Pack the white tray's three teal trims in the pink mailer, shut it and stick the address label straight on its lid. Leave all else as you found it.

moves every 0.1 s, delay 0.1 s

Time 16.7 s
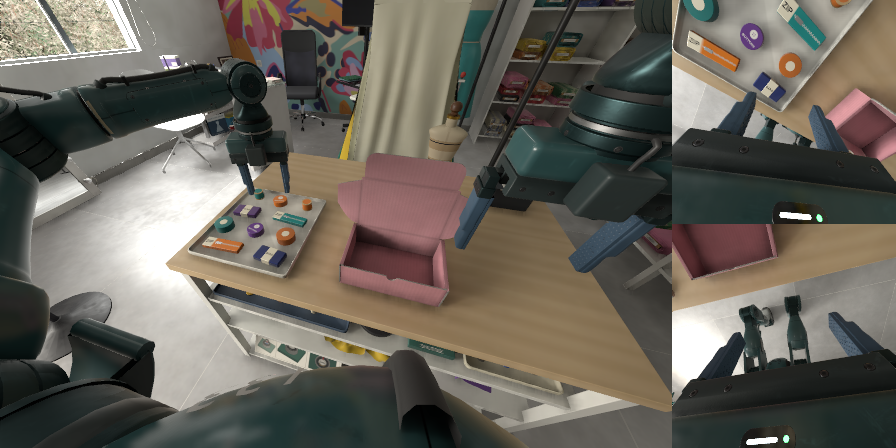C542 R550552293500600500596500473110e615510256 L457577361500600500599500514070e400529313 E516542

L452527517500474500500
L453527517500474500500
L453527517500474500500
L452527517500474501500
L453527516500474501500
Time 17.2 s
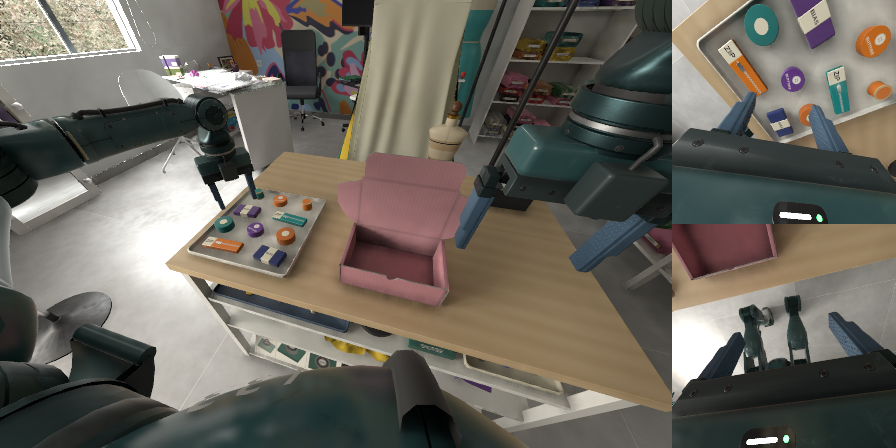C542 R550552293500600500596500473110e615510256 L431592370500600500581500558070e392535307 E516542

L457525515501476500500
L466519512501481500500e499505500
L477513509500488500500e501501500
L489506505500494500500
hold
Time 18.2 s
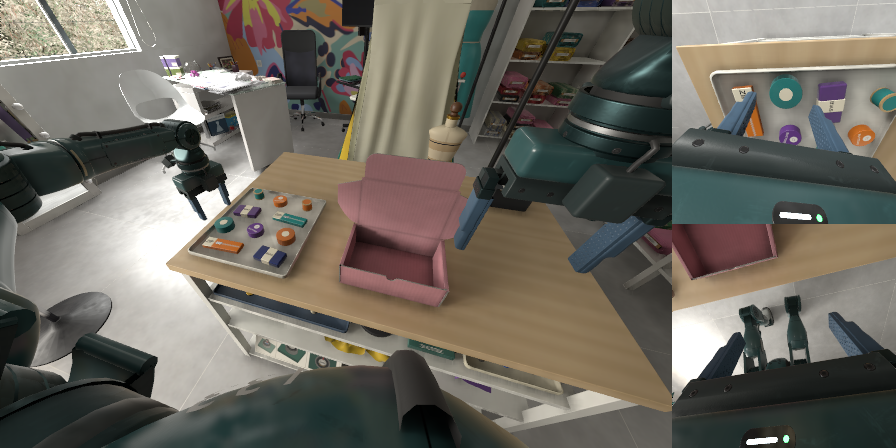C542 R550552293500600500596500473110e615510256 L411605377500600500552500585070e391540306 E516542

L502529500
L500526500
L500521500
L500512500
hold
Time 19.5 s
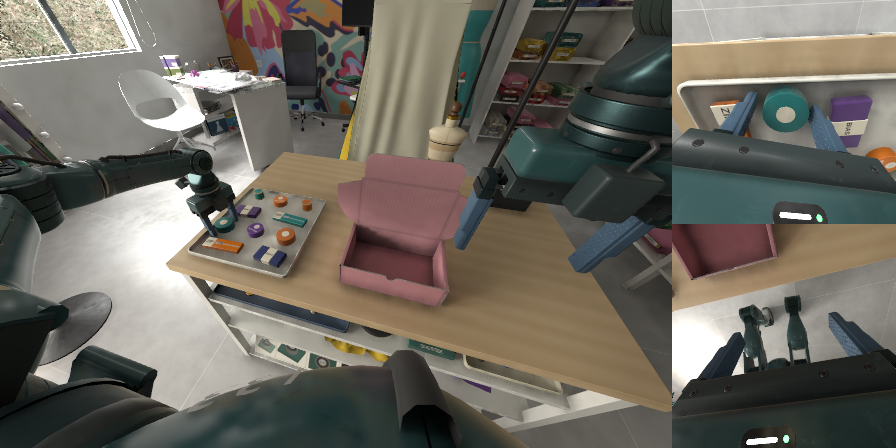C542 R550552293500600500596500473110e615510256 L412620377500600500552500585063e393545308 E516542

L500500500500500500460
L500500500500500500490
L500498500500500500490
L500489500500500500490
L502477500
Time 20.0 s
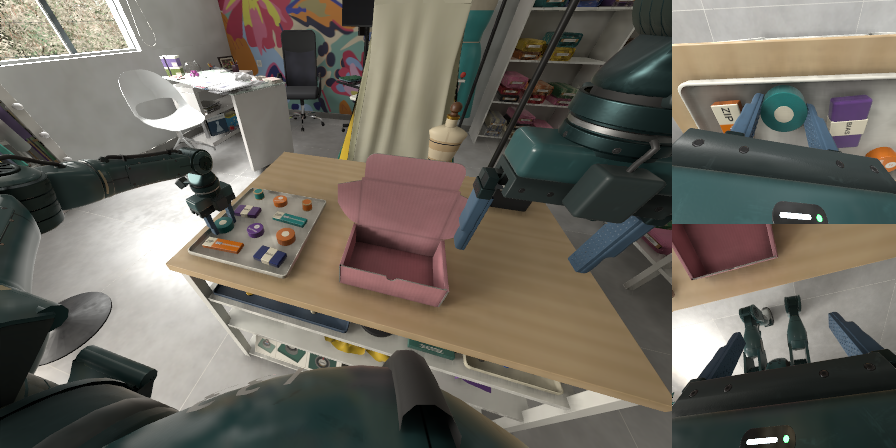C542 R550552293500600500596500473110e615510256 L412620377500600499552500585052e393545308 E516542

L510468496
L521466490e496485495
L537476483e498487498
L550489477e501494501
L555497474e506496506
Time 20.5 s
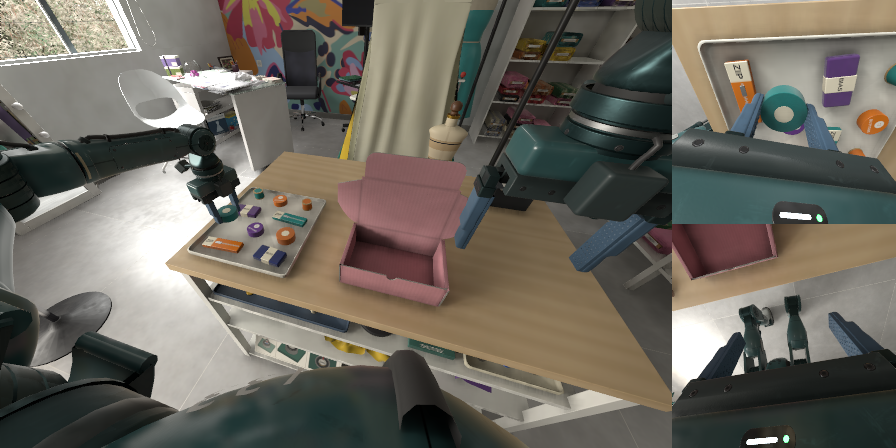C542 R550552293500600500596500473110e615510256 L423605372500600500552500585052e390539306 E516542

L556497474
L557496474
L556497474
L555497474499500500500
L556497475e525494518
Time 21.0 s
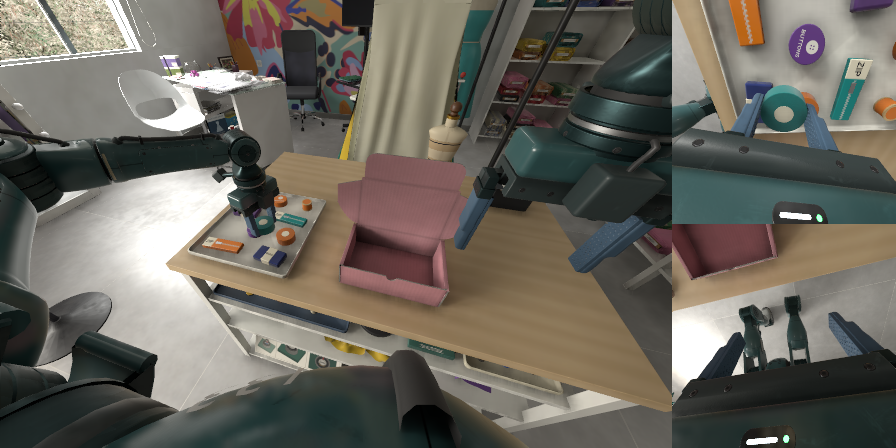C542 R550552293500600500596500473110e615510256 L453604359500600500552500585052e395538310 E516542

L557496477e529492519
L557496479
L557495481
L559495484
L560495488e550496518
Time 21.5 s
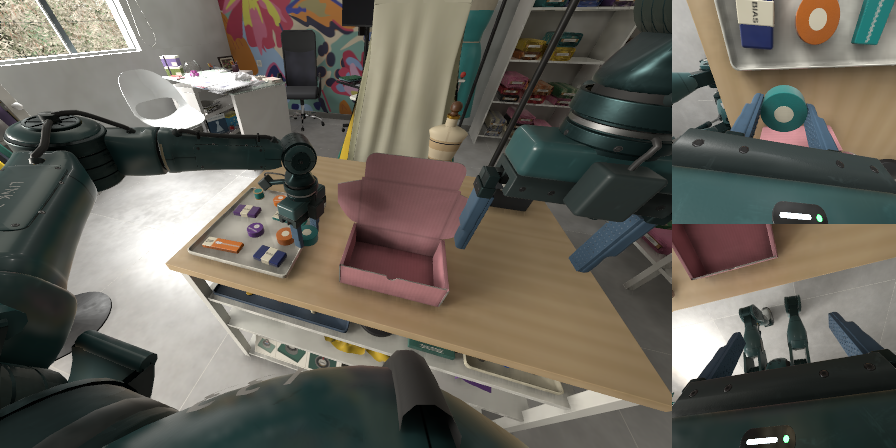C542 R550552293500600500596500473110e615510256 L483602348500600500552500585052e412535320 E516542

L560495491e553496515
L559494493e554497511
L556494494e552499507
L544495496e541499503
L531496497
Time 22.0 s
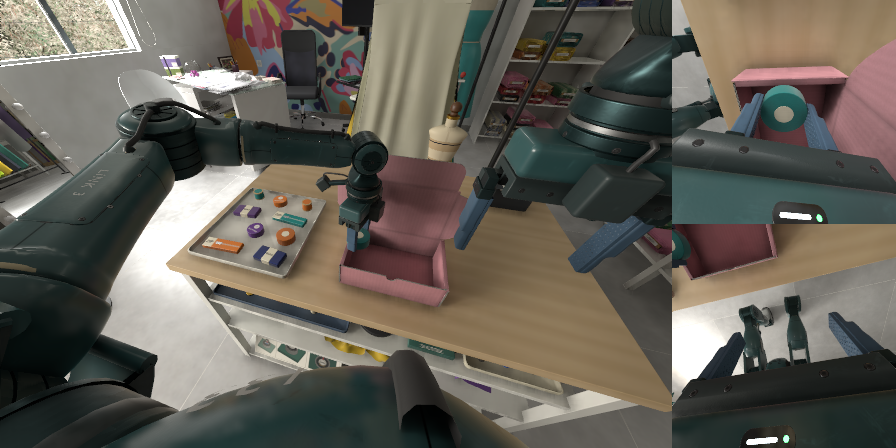C542 R550552293500600500596500473110e615510256 L514599343500600499552501585052e439534327 E516542

L515498499
hold
hold
hold
hold
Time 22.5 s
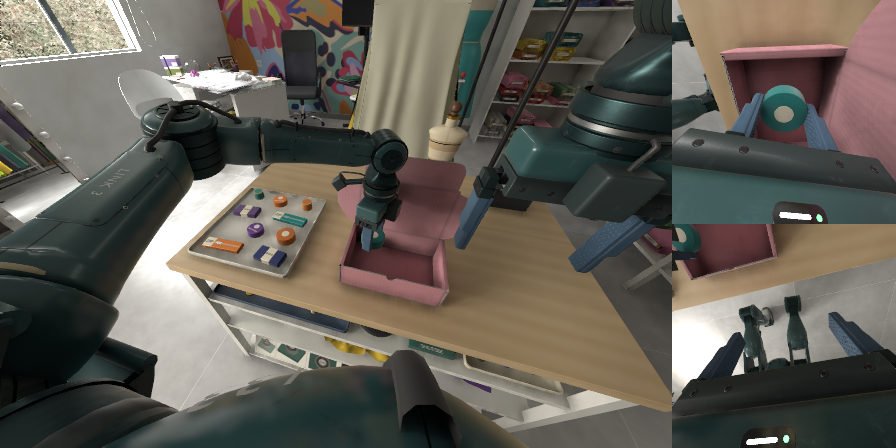C542 R550552293500600500596500473110e615510256 L520598343500600500552500585052e447534327 E516542

L500500500
L499505501
L498514504
L498525505
L499535503
L500538501
L500534500
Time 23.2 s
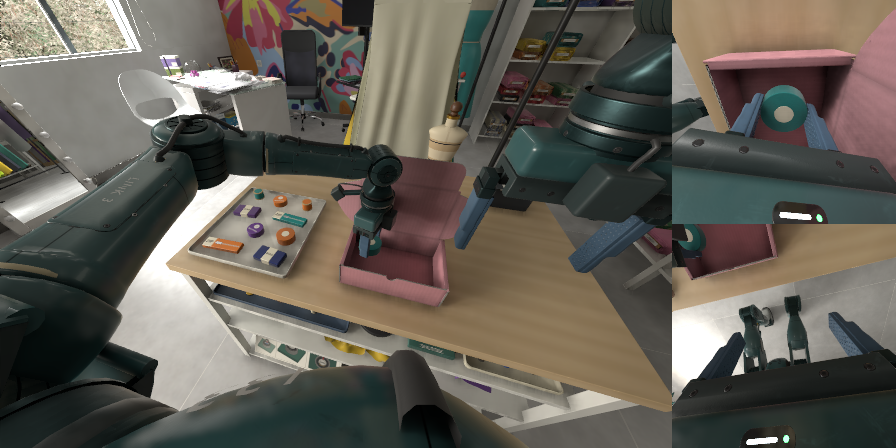C542 R550552293500600500596500473110e615510256 L519608344500600500552500585052e447539328 E516542

L500526500e505510500
L499518500
L500510500
hold
hold
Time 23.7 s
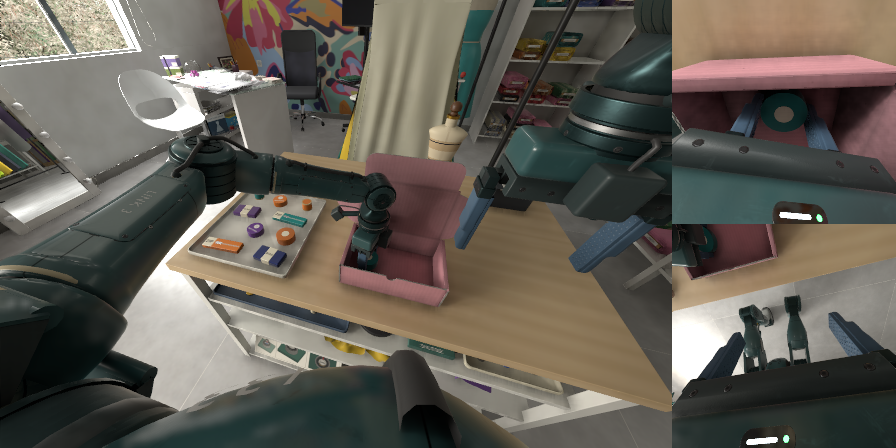C542 R550552293500600500596500473110e615510256 L519620344500600500552500585052e449545328 E516542

hold
L500500500500500500514
hold
hold
hold
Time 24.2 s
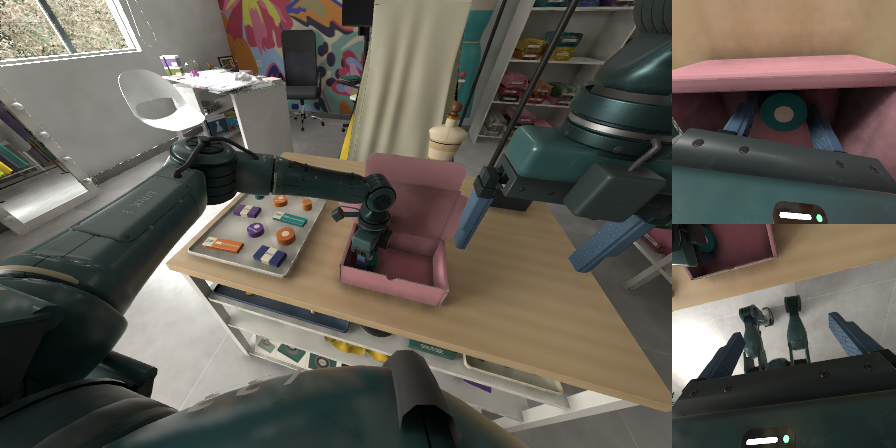C542 R550552293500600500596500473110e615510256 L519621344500600500552500585066e449545328 E516542

L500494500
L500483500
L499468500
L499456500
L488457502502505501500
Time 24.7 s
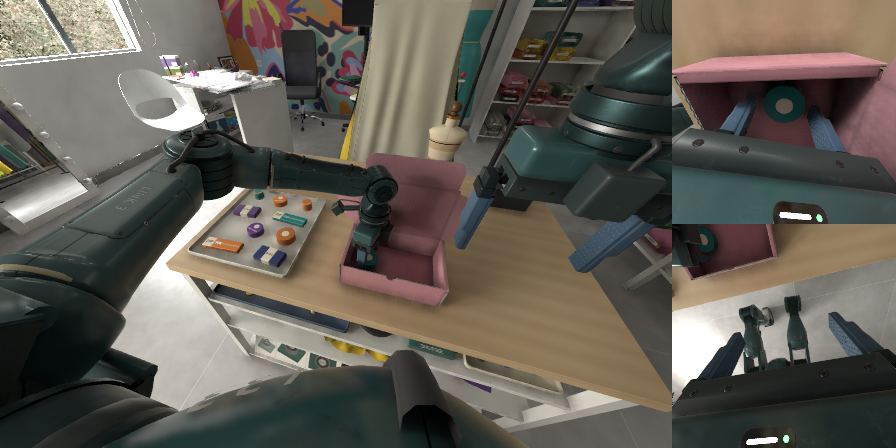C542 R550552293500600500596500473110e615510256 L519614344500600500552500585066e448542328 E516542

L469468504504513503500e472478498
L451483508506519504500e459484496
L443495513507522504500e451491493
L444502521507521503500e451495490
L448503531507519503500
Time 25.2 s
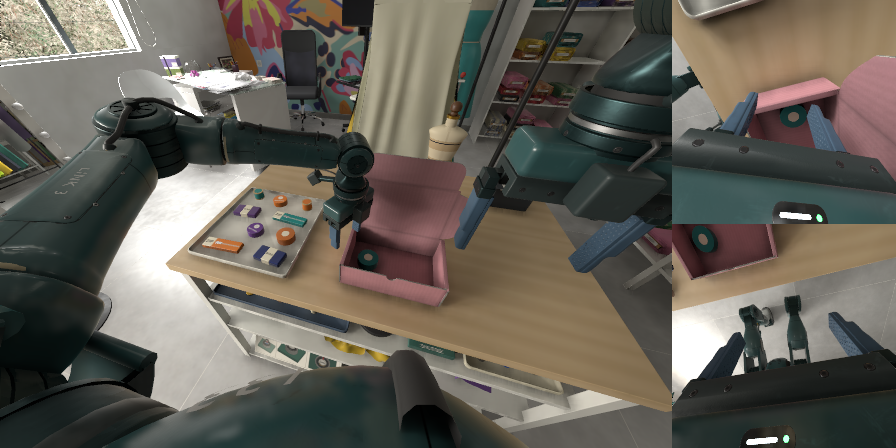C542 R550552293500600500596500473110e615510256 L501600347497600509571496570066e431533326 E516542

L453503539506517503500
L456502543505516503500
L457502545505515503500
L458502546506514503500e482501492
L458502546506514503500
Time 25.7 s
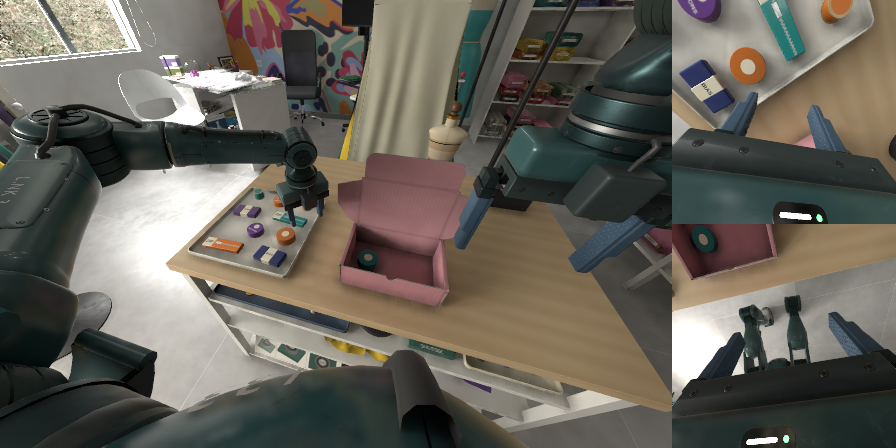C542 R550552293500600500596500473110e615510256 L476601367497598521590494544066e413534321 E516542

L458501546506514502500
L458502546506514502500
L458501546506514503500
L458501546506515503500
L459501546506515503500e503506502
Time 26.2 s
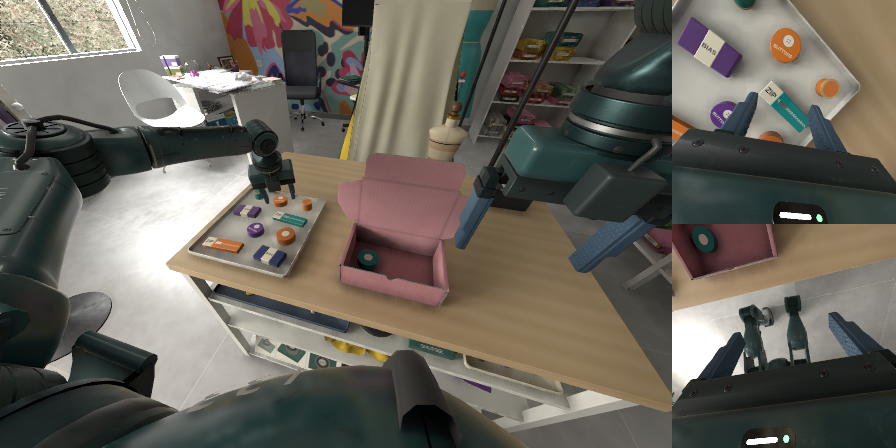C542 R550552293500600500596500473110e615510256 L454602391499595531598495519066e407537318 E516542

L459501546506514503500
L461500545506514503500
L466501539505512502500
L475500529504509502500
L486500518503506501500
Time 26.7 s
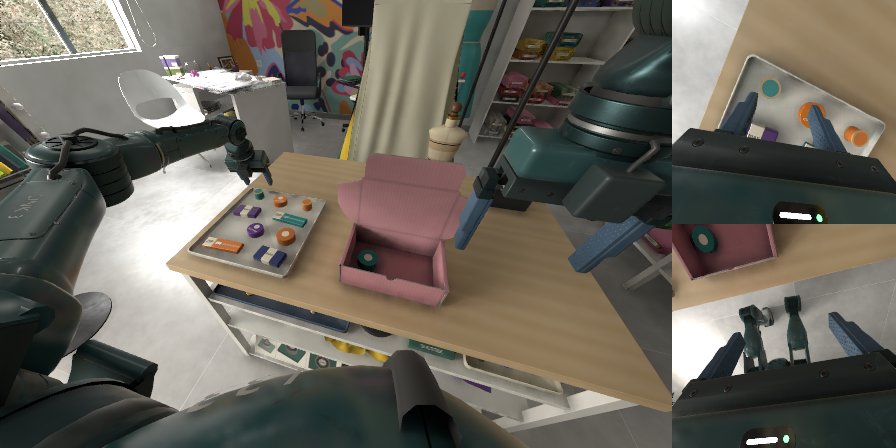C542 R550552293500600500596500473110e615510256 L432603414503592538600499494066e412542321 E516542

L495500508
L500500502
hold
hold
L501511500500500500484
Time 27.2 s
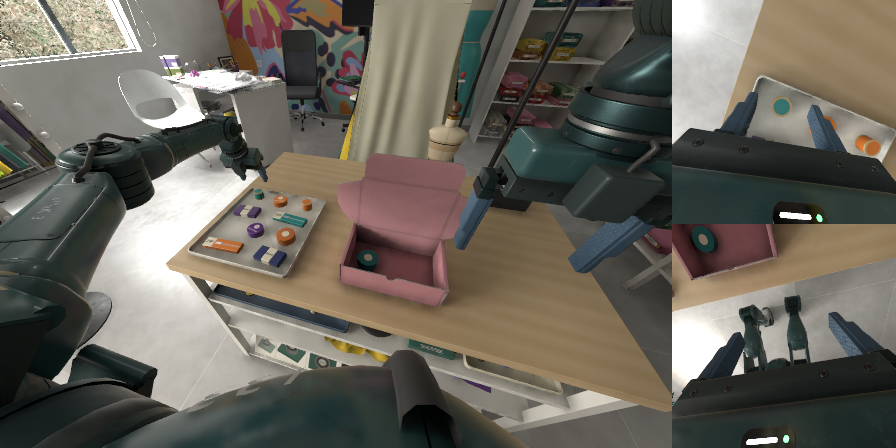C542 R550552293500600500596500473110e615510256 L428603419505591540599500488066e416544322 E516542

L501522501
L501530501
L501529501
L501527500
L500522500
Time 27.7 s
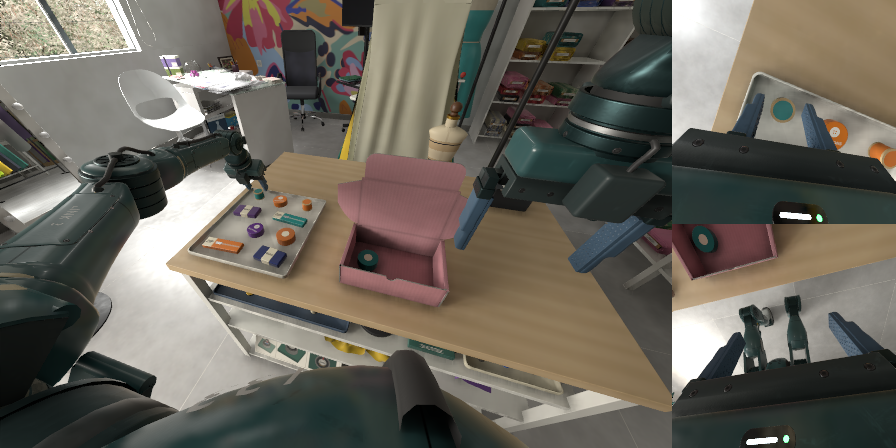C542 R550552293500600500596500473110e615510256 L429614419505591540599500488050e419550323 E516542

L500513500
hold
hold
L500500500500500500460
L500500500500500500460
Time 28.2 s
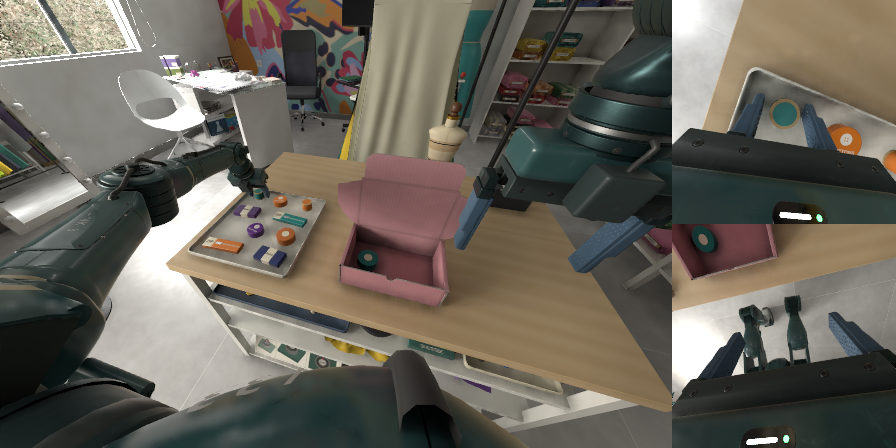C542 R550552293500600500596500473110e615510256 L429620419505591540599500488050e421554323 E516542

L500500500500500500460
L500500500500500500463
hold
hold
L500498500
L500487500
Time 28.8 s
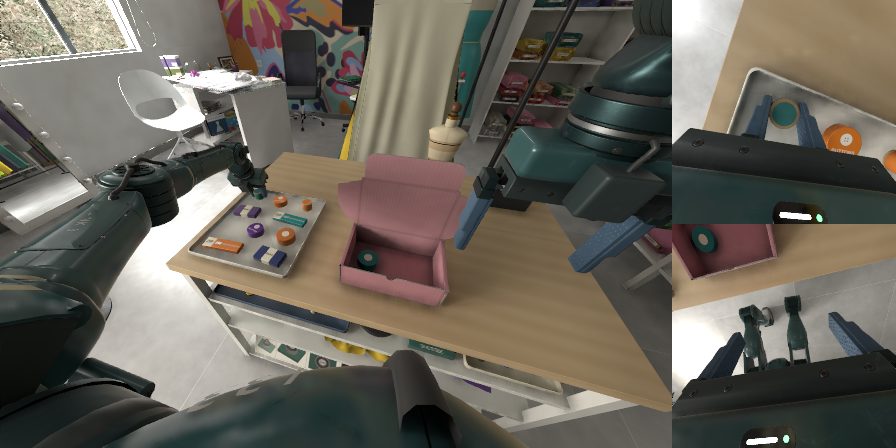C542 R550552293500600500596500473110e615510256 L429620419505591540599500488033e422554323 E516542

L501475499e489482499
L509467490
L520468479499501500500
L531479466499502500500
L539491458499503500500
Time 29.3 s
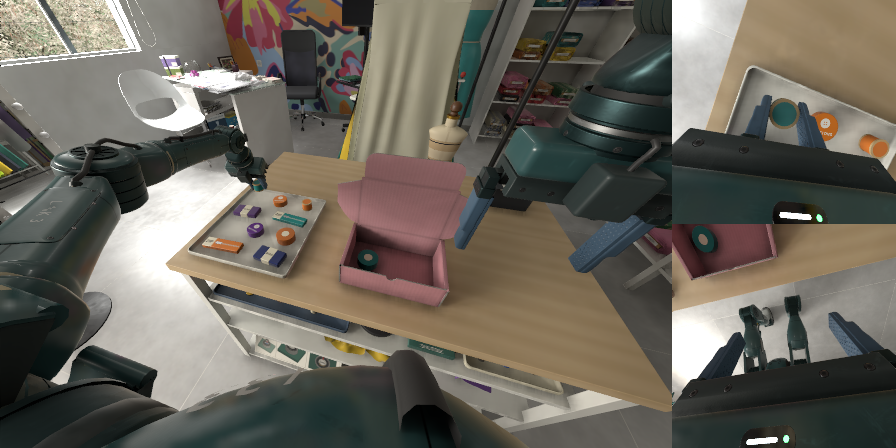C542 R550552293500600500596500473110e615510256 L433607415505591541599500488033e412544321 E516542

L544497453499504500500
L546497452499504499500e486488491
L546497452499503499500
L546497452499503500500
L547497453499504500500
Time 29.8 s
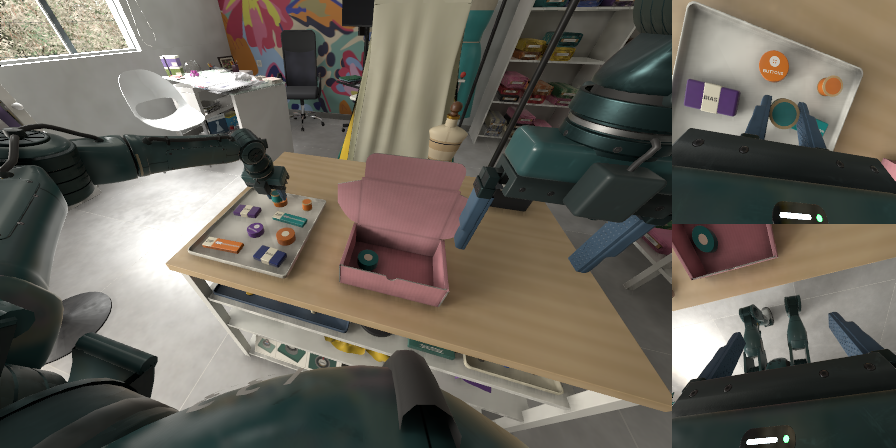C542 R550552293500600500596500473110e615510256 L455604392507591540598500482033e402538315 E516542

L548496454499504500500
L550497457499504500500e515495509
L552497461500504500500e524492513
L555497466500504500500e533492516
L558496471500504500500
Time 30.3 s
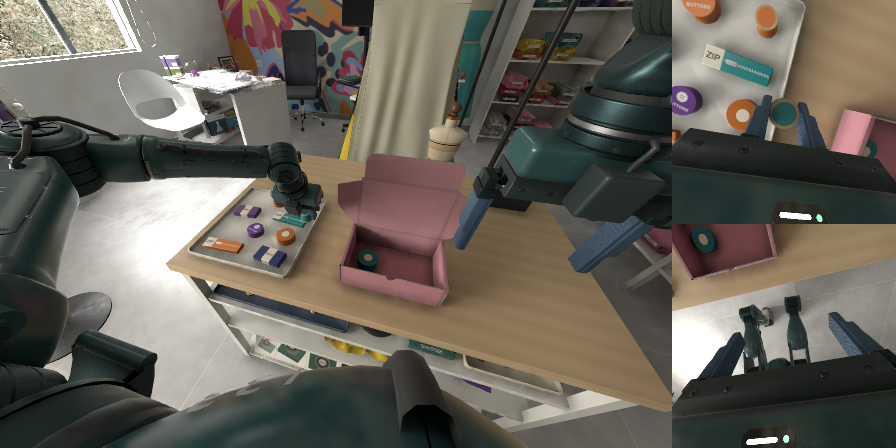C542 R550552293500600500596500473110e615510256 L481602369510591540597500476033e408535318 E516542

L560495475499504500500
L561496478499504500500
L562496480500504500500e554496511
L562496481501504500500e555495507
L562495481501504499500e556498503
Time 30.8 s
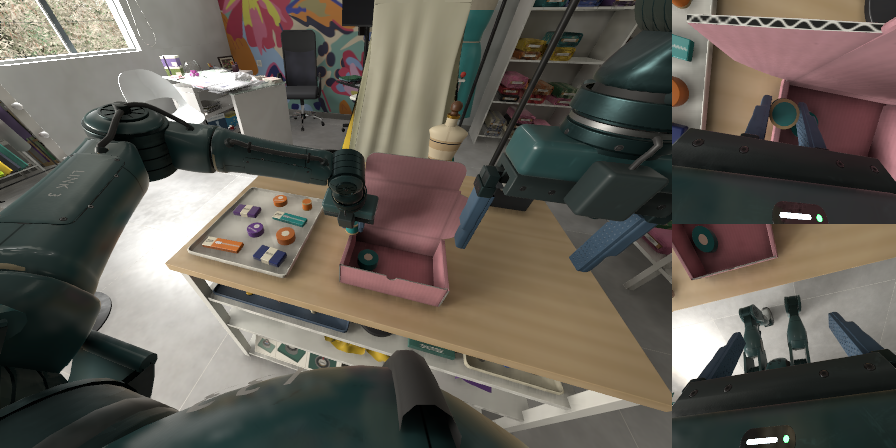C542 R550552293500600500596500473110e615510256 L512599355512592538595501469033e433533326 E516542

L559496481500504499500
L548497485500503500500
L534497489500502500500
L518498494
hold
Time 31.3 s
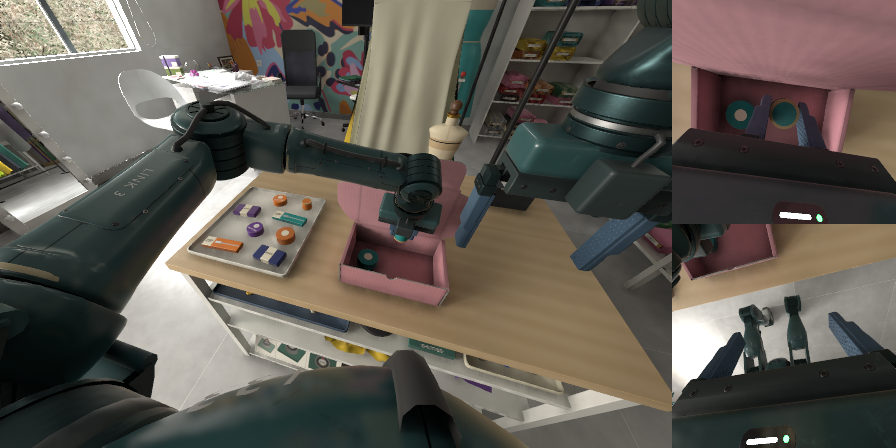C542 R550551293500600500596500473110e614510256 L541597346514591538593500464033e459533326 E516542

hold
hold
hold
hold
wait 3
L499509503
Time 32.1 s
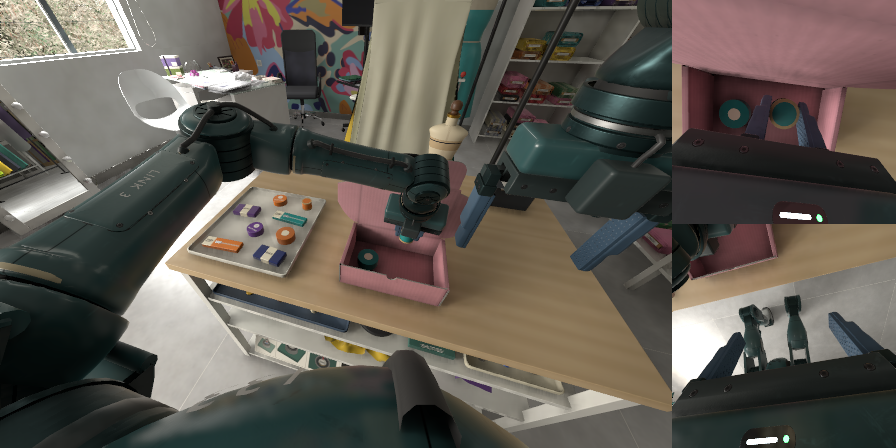C542 R550551293500600500596500473110e614510256 L541597346515591538593500464033e459533326 E516542

L500519505
L500531504e502515501
Re500498500 L500537501e504517500
L500535499e504516500
L500530499
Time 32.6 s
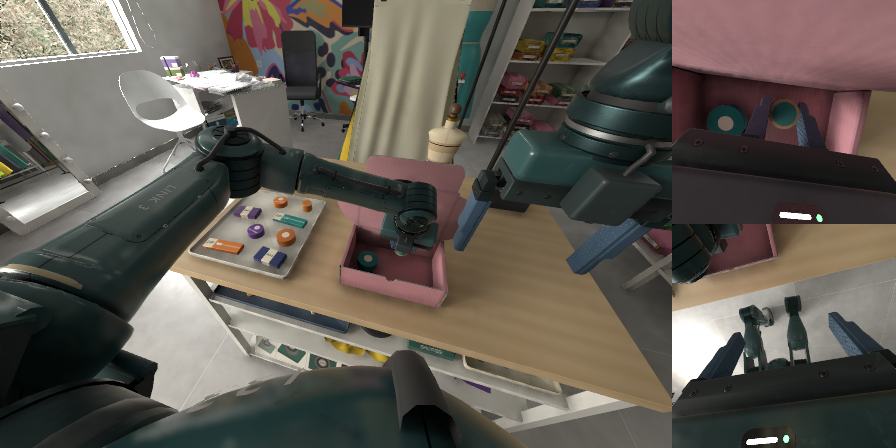C542 R550552293500600500596500473110e615510256 L541612348514591538593500464033e461540326 E516542

L501518500
L500513500
L500506500
hold
hold
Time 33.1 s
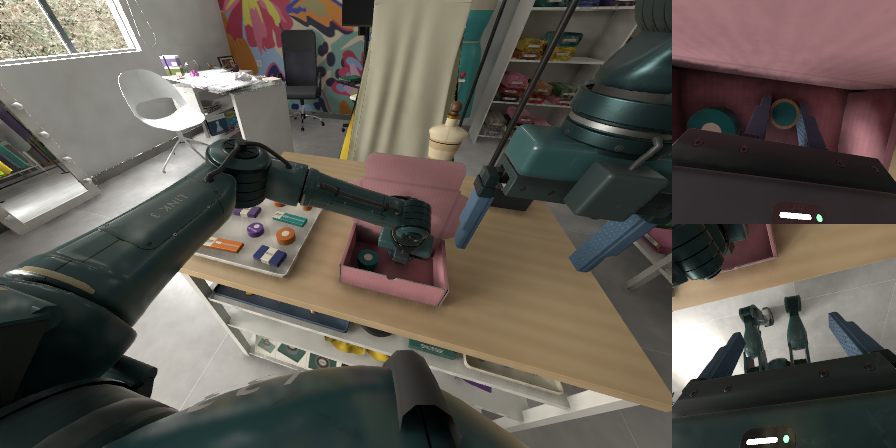C542 R550552293500600500596500473110e615510256 L541619348515591538593500464033e462545326 E516542

L500500500500500500513
hold
hold
hold
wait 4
L499498500
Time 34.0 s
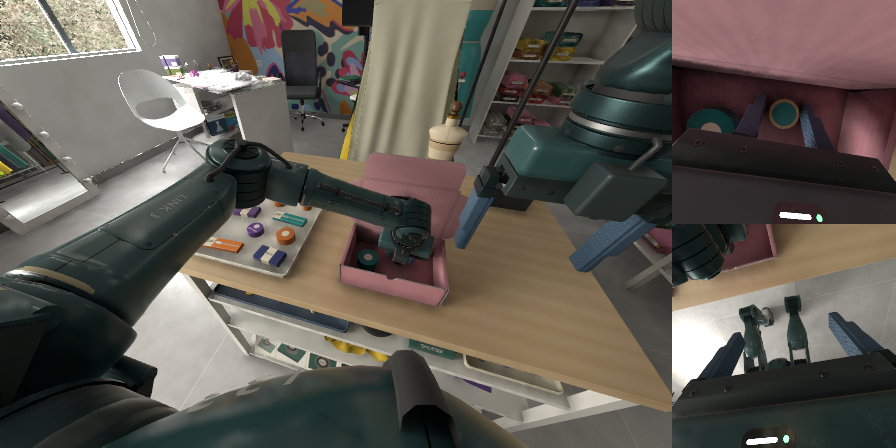C542 R550552293500600500596500473110e615510256 L541619348515591538593500464046e462545326 E516542

L499489500
L500477500
L499462501500501500500
L494454501500502500500e490471501
L477460505499507502500e472474503
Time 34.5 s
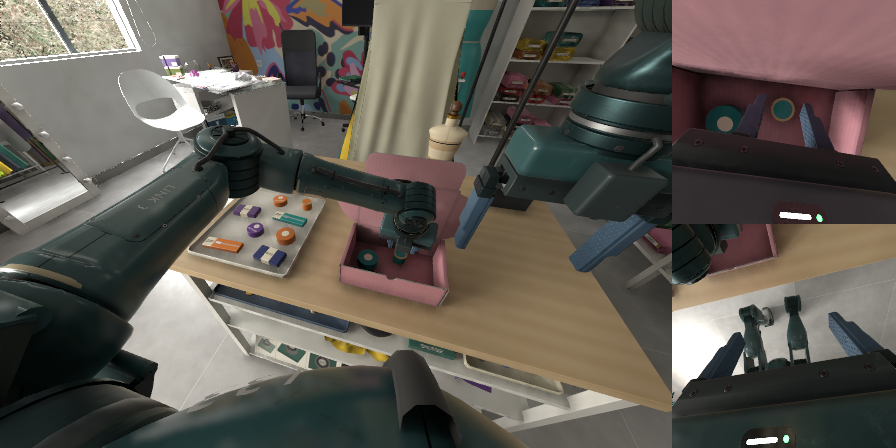C542 R550552293500600500596500473110e614510256 L540607348515591538593500463046e460541326 E516542

L460472508498513504500e456481503
L447483511497516505500e444488501
L443490511497518505500e441492497
L442493513497520505500
L443496516497522506500
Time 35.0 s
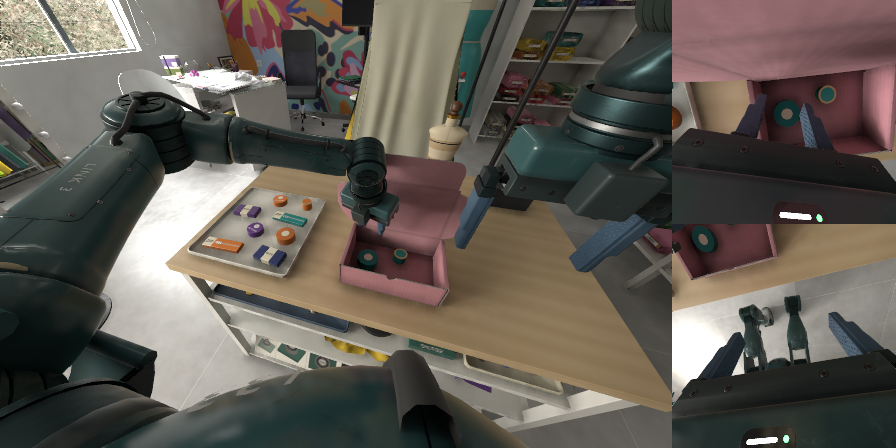C542 R550552293500600500596500473110e615510256 L517595352517594531580505440046e437531327 E516542

L445499520497525507500
L449502523497527507500
L454506526497528508500e475503491
L458508527497529508500
L462508528497530508500
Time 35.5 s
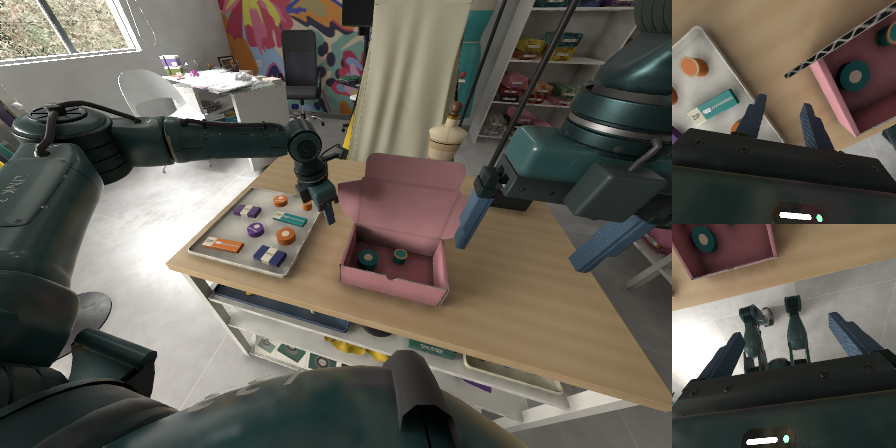C542 R550552293500600500596500473110e615510256 L490596364516597517543508410046e415533321 E516542

L464510528497529508500
L466510529498529508500
L467510529498529509500
L467509529498529508500
L469509527497527508500e516505506
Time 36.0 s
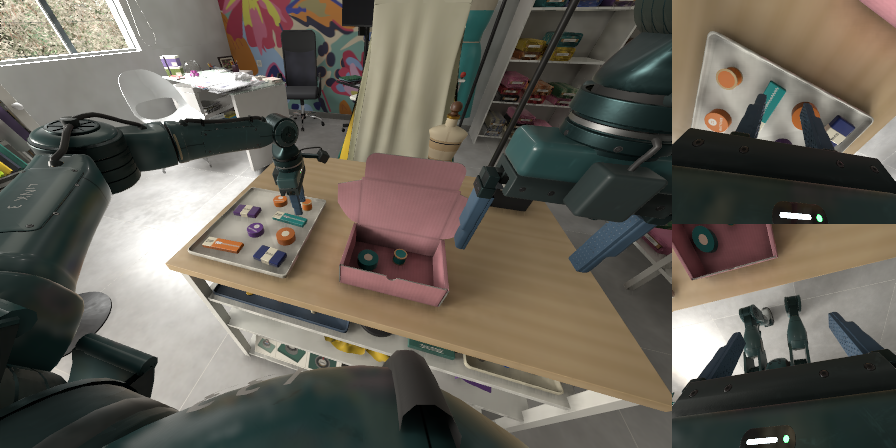C542 R550552293500600500596500473110e615510256 L471601379507600504491505401046e415537322 E516542

L475507521498521506500e514501505
L483505514499514504500
L492502507500507502500
L498501503
hold
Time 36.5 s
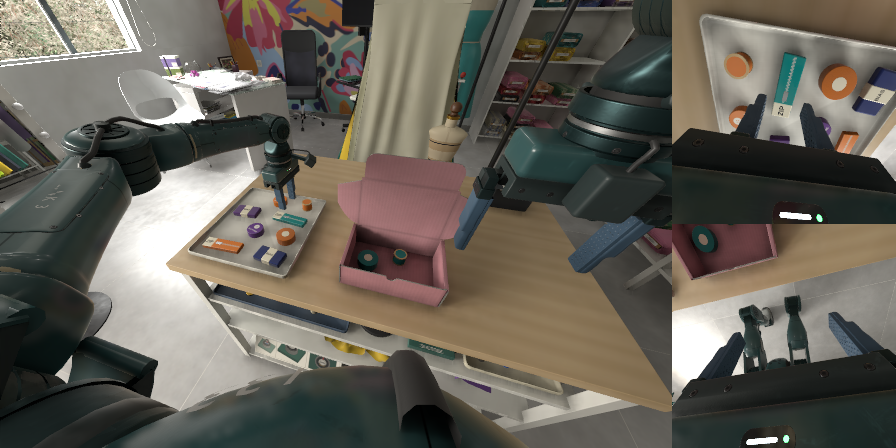C542 R550552293500600500596500473110e615510256 L461604387501600500464500407046e421539324 E516542

hold
L500511498500501501505
L500522497
L501529497500500500500
L501529499
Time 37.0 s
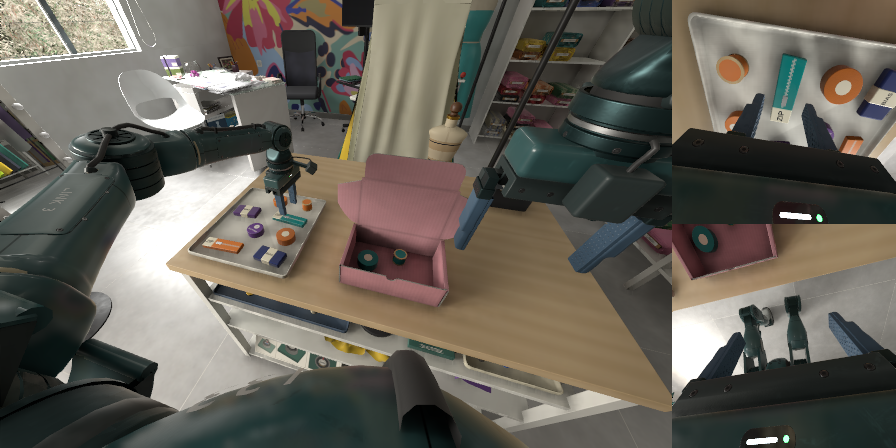C542 R550552293500600500596500473110e615510256 L461610386500600500463500407051e421541324 E516542

L500527500
L500522500
L500513500
hold
hold
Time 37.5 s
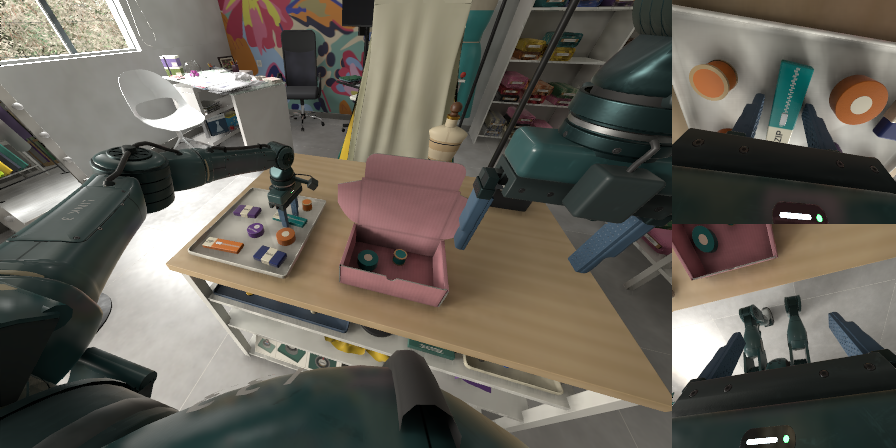C542 R550552293500600500596500473110e615510256 L462621386500600500463500407051e423547325 E516542

hold
L500501500500500500460
L500501500500500500460
L500501500500500500460
L500501500500500500462
hold
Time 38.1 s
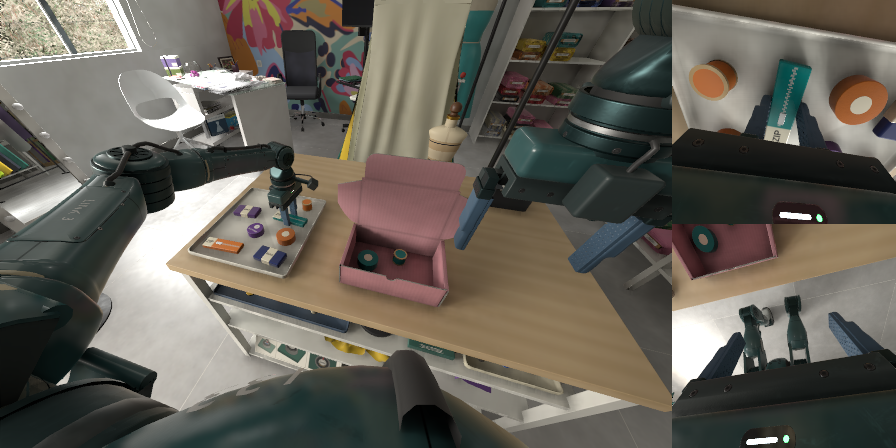C542 R550552293500600500596500473110e615510256 L462621386500600500463500407033e423547325 E516542

hold
L500495500
L500484500
L503471497e493483498
L507462489e490478497
L514463476500499500500e486477495
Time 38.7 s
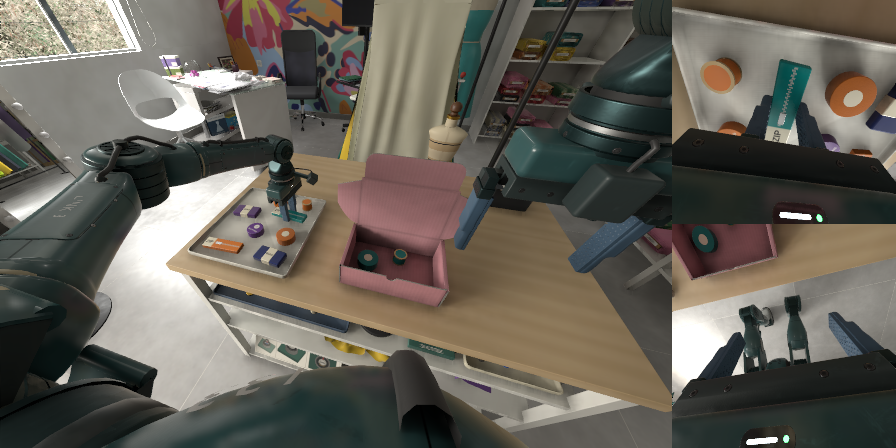C542 R550552293500600500596500473110e615510256 L462614385500600500463500407033e421544324 E516542

L523471462499498500500
L530480454499498500500
L534483452499498500500
L537486453499498500500
L542489456499498500500e513489504
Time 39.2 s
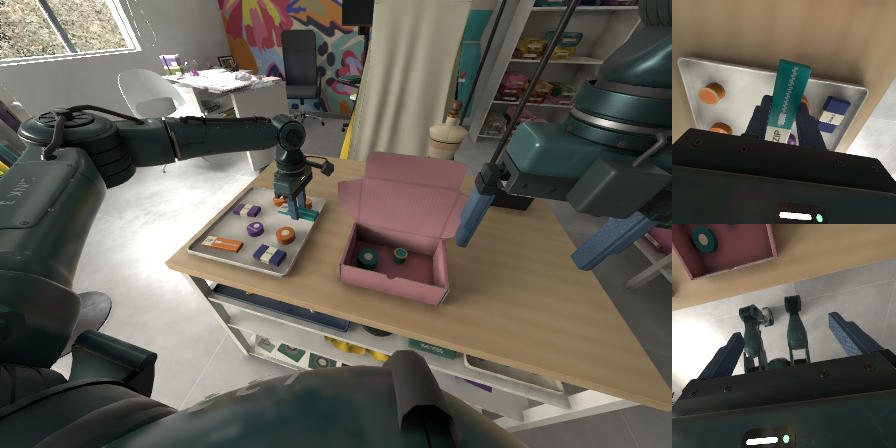C542 R550551293500600500596500473110e614510256 L474599367500600501466501406033e415534322 E516542

L547493461499498500500
L551497467
L554500471499499500500
L556502474e546499509
L556503476500498499500e548498506
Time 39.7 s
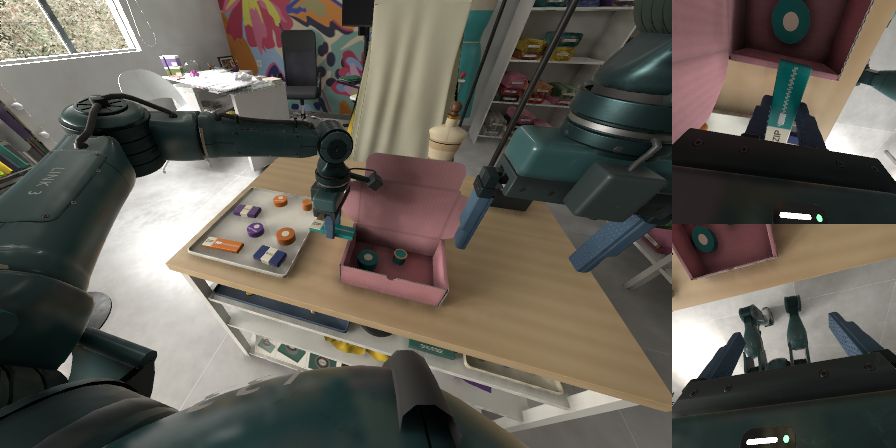C542 R550552293500600500596500473110e615510256 L499596347500600500469500405033e428532325 E516542

L556504477
L556503477500499500500
L554503477500499500500
L547502481e544501494
L535502486
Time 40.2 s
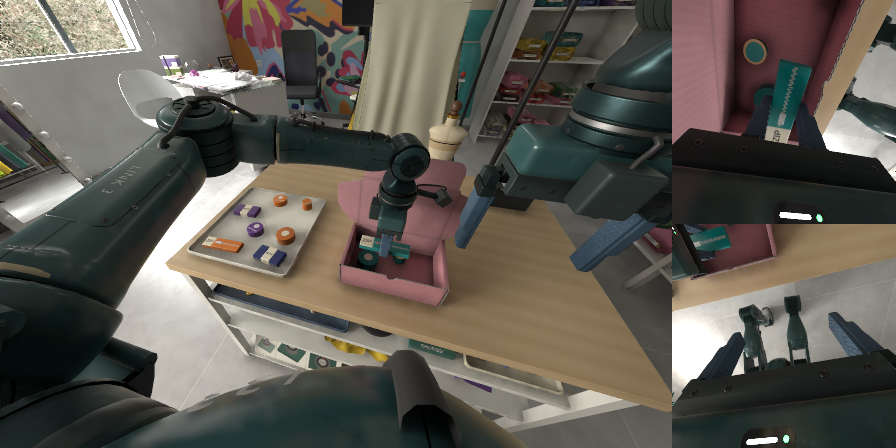C542 R550552293500600500596500473110e614510256 L529598335499600500471500404033e455532326 E516542

L521501492
L509501496
hold
hold
L499500501500499500500
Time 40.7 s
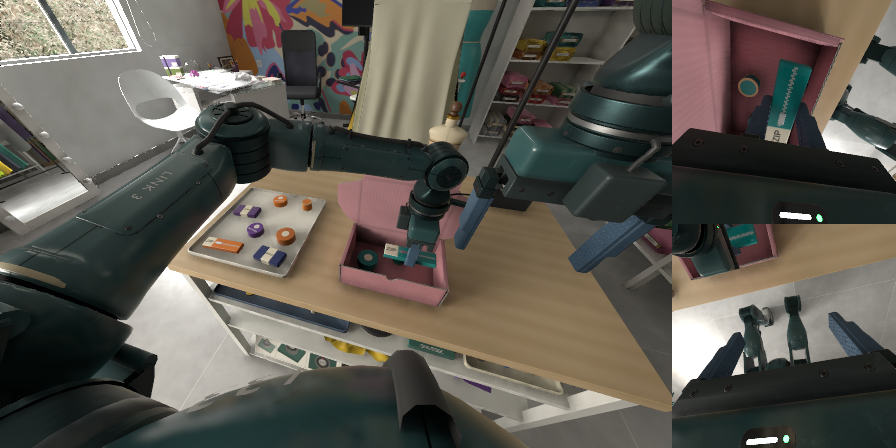C542 R550552293500600500596500473110e615510256 L539599330500600500471500404033e465533324 E516542

hold
hold
R500500500500500500460 L500509501
R500500500500500500460 L500520502
R500500500500500500460 L499532501
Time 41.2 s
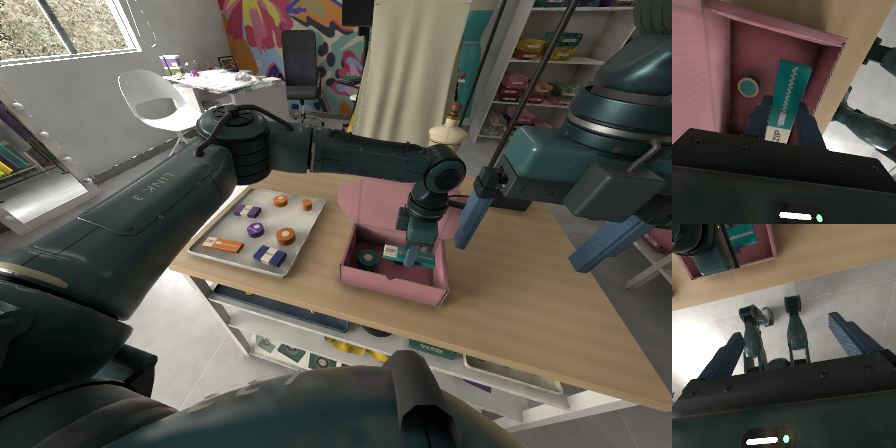C542 R550552293500600500596500473106e615510256 L539601331500600500472500404033e465534325 E516542

R500500500500500500460 L499538500
R500500500500500500460 L500537500e504517499
R500500500500500500460 L501530500
R500500500500500500466 L500521500
L499514500
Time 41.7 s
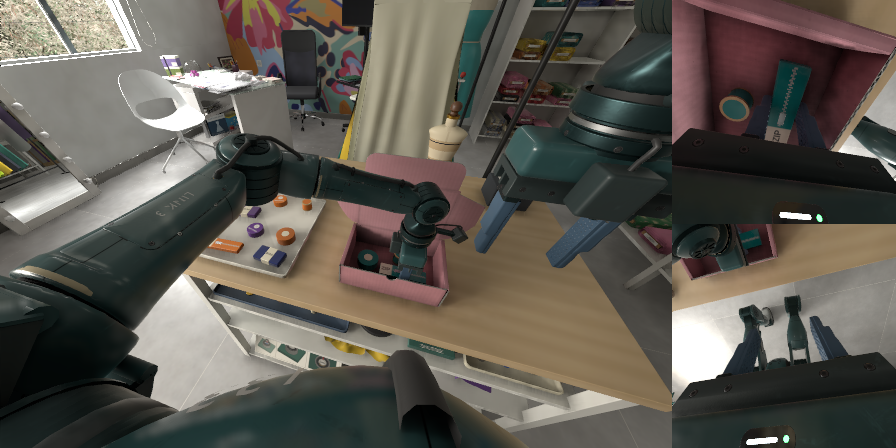C542 R550552293500600500596500473061e615510256 L539619331500600500472500404033e467543324 E516542

L500507500
hold
hold
L500501500500500500514
hold
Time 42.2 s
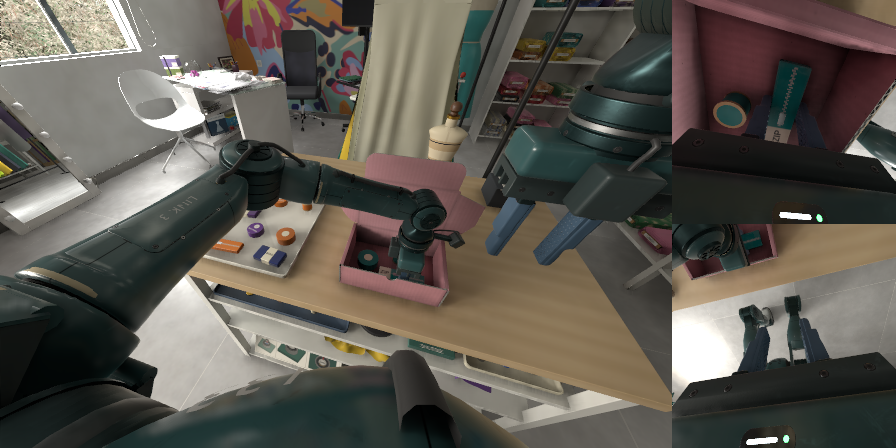C542 R550552293500600500596500473040e615510256 L539621331500600500472500404033e467545324 E516542

hold
hold
R500500501500501500500 L500499499
R503502507500506500500 L500489499
R506504514500512500500 L500476500
R509507524500520500500 L499460501
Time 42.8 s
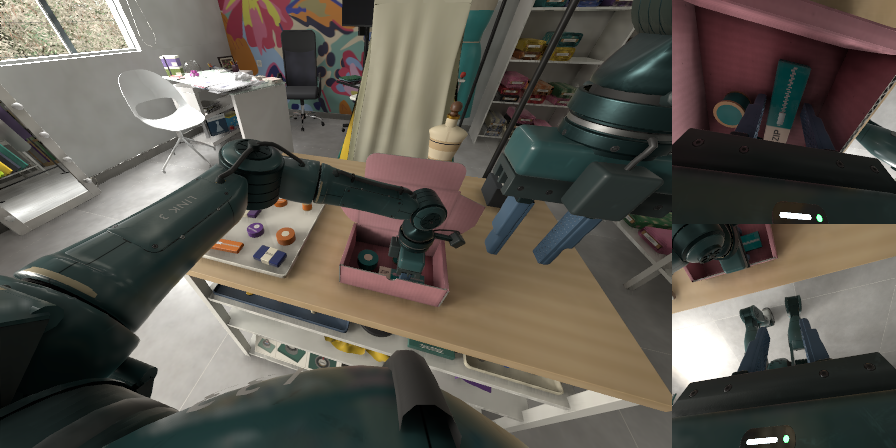C542 R551552294500600500595500469040e614510256 L539619331500600500472500404047e467544324 E516542

R512509531500527500500 L497450502e492471501
R514510536500530500500 L489447506500500499500e483469502
R515510537500531500500 L478449510499500499500e472473503
R514510537500532500500 L467453514499500498500e461476503
R515510537501532500500 L462455516499500497500
